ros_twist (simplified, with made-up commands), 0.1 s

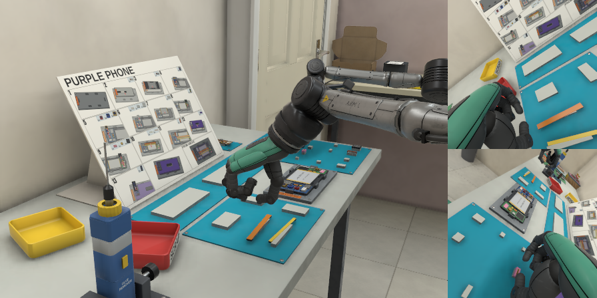R 605 -209 875, -1 0 -100, 0 100 0, 12, tips 17 28 107, 17 66 108, 7 43 74, -10 40 66, -21 39 59. L 523 298 926, 0 0 -100, -99 -15 0, 6, tips 18 -32 106, 18 -62 108, 7 -44 74, -10 -40 66, -21 -39 60. Base. Camera 216 945 1263, 46 -83 -31, -87 -49 1

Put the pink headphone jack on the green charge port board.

right_twist: {linear: {x: -0.005, y: 0.006, z: -0.002}, angular: {x: 0.03, y: 0.02, z: 0.02}}
right_gripper: {position: 0.012}
right_thumb: {thumb_x: 0.000, thumb_y: 0.000, thumb_z: 0.000}
right_index: {index_x: 0.000, index_y: 0.000, index_z: 0.000}
right_middle: {middle_x: 0.000, middle_y: 0.000, middle_z: 0.000}
right_ring: {ring_x: 0.000, ring_y: 0.000, ring_z: 0.000}
right_little: {little_x: 0.000, little_y: 0.000, little_z: 0.000}
left_twist: {linear: {x: 0.000, y: 0.000, z: 0.000}, angular: {x: 0.00, y: 0.00, z: 0.00}}
left_gripper: {position: 0.006}
left_thumb: {thumb_x: 0.000, thumb_y: 0.000, thumb_z: 0.000}
left_index: {index_x: 0.000, index_y: 0.000, index_z: 0.000}
left_middle: {middle_x: 0.000, middle_y: 0.000, middle_z: 0.000}
left_ring: {ring_x: 0.000, ring_y: 0.000, ring_z: 0.000}
left_little: {little_x: 0.000, little_y: 0.000, little_z: 0.000}
cmd_vel: {linear: {x: 0.000, y: 0.000}, angular: {z: 0.00}}
